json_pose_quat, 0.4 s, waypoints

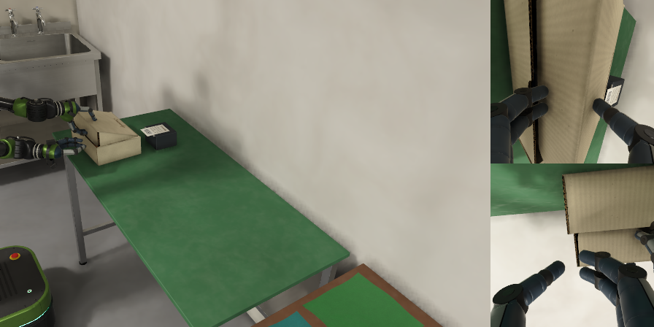R 454 -164 122, 100 6 -7, -6 100 0, 17, tips 0 -18 145, 12 17 147, -12 16 147. L 540 -25 135, 69 3 -73, 72 4 69, 53, tips 0 33 145, 12 -37 147, -12 -37 146. Base. Camera -20 -1814 1071, 54 66 -52, 80 -59 9
{"right": {"position": [0.454, -0.164, 0.122], "rotation": [0.683, -0.023, 0.730, 0.018], "gripper": 0.017, "thumb": [0.000, -0.018, 0.145], "index": [0.012, 0.017, 0.147], "middle": [-0.012, 0.016, 0.147]}, "left": {"position": [0.540, -0.025, 0.135], "rotation": [0.256, 0.641, 0.672, 0.268], "gripper": 0.053, "thumb": [0.000, 0.033, 0.145], "index": [0.012, -0.037, 0.147], "middle": [-0.012, -0.037, 0.146]}, "base": [0.000, 0.000, 0.000]}

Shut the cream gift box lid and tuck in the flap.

{"right": {"index": [0.012, 0.016, 0.147], "middle": [-0.012, 0.015, 0.146]}, "left": {"position": [0.539, -0.025, 0.136], "rotation": [0.227, 0.652, 0.684, 0.236], "gripper": 0.038, "thumb": [0.000, 0.029, 0.144], "index": [0.012, -0.033, 0.146], "middle": [-0.012, -0.033, 0.146]}}
